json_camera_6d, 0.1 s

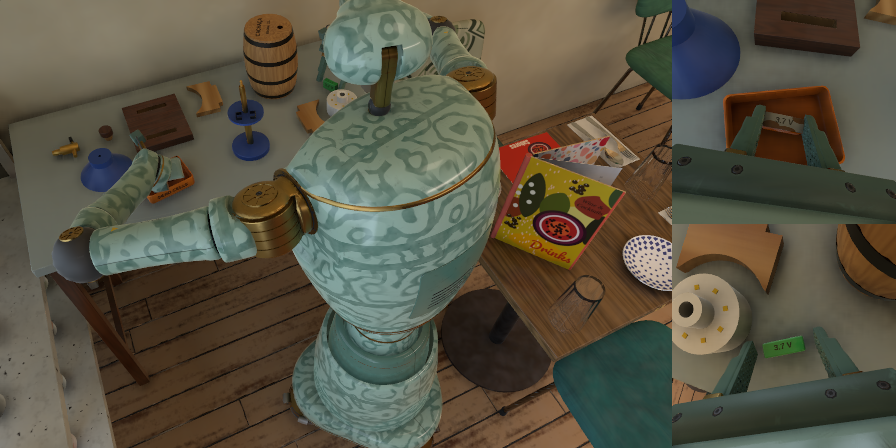R -15 -413 1550, -30 84 46, -81 -48 34, 66. L -432 -125 1322, -20 -6 98, 96 -22 18, 43. Base. Camera 1850, 2 -59 -81
{"right": {"position": [-0.015, -0.413, 1.550], "rotation": [-0.506, 0.264, -0.821, -0.808, -0.479, 0.343], "gripper": 0.066}, "left": {"position": [-0.432, -0.125, 1.322], "rotation": [-0.207, -0.973, -0.098, 0.958, -0.222, 0.183], "gripper": 0.043}, "base": [0.000, 0.000, 0.000]}

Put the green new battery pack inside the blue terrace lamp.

{"right": {"position": [-0.016, -0.413, 1.550], "rotation": [-0.506, 0.264, -0.821, -0.808, -0.479, 0.344], "gripper": 0.026}, "left": {"position": [-0.433, -0.123, 1.324], "rotation": [-0.206, -0.974, -0.092, 0.958, -0.221, 0.186], "gripper": 0.033}, "base": [0.000, 0.000, 0.000]}
